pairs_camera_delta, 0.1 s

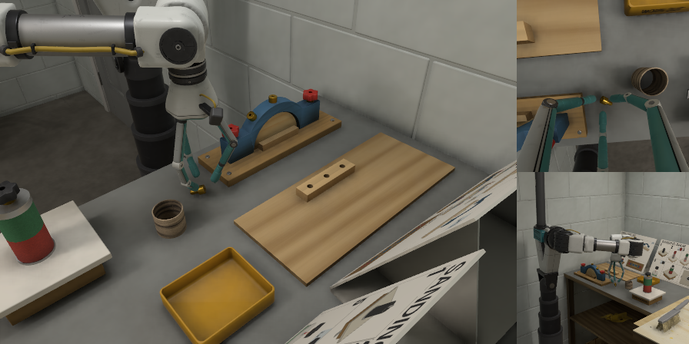R -107 11 769, 2 79 61, -100 7 -6, 32, tips 0 -22 199, 20 11 199, -19 11 200. Camera 517, -4 -79 -62

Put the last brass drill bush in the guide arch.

position x=+5 y=+16 z=+13 rotation rx=-0.4 ry=-1.3 rz=+0.9 grip=-1 index index_x=-1 index_y=+0 index_z=+0 middle middle_x=+0 middle_y=+0 middle_z=+0
